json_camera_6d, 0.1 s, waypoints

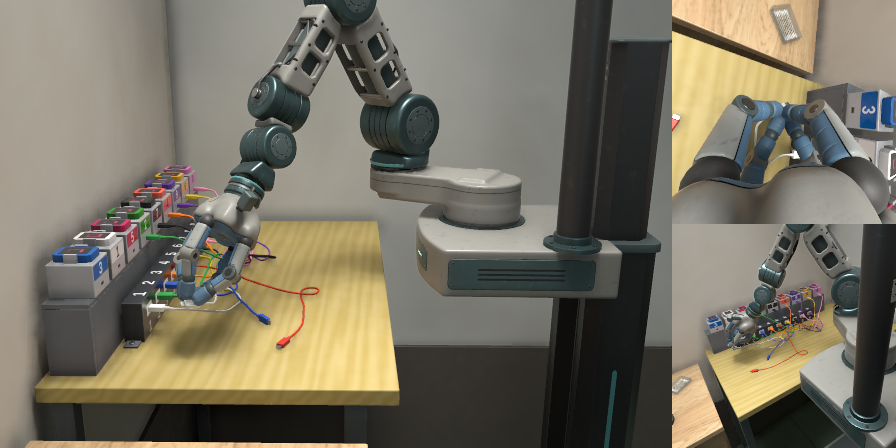R -213 100 1051, -40 85 -34, -85 -20 49, 7, tips 0 -15 157, 8 0 157, 0 11 158, -8 0 156. Base. Camera 479, 0 -96 -27
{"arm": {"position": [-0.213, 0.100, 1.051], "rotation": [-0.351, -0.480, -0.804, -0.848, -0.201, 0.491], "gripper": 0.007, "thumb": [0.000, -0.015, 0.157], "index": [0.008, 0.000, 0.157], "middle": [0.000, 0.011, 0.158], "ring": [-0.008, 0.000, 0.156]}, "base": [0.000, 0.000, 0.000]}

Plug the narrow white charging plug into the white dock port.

{"arm": {"position": [-0.223, 0.078, 1.055], "rotation": [-0.419, -0.509, -0.752, -0.806, -0.172, 0.566], "gripper": 0.000, "thumb": [0.000, -0.003, 0.150], "index": [-0.009, 0.000, 0.146], "middle": [0.000, -0.009, 0.146], "ring": [0.008, 0.000, 0.146]}, "base": [0.000, 0.000, 0.001]}
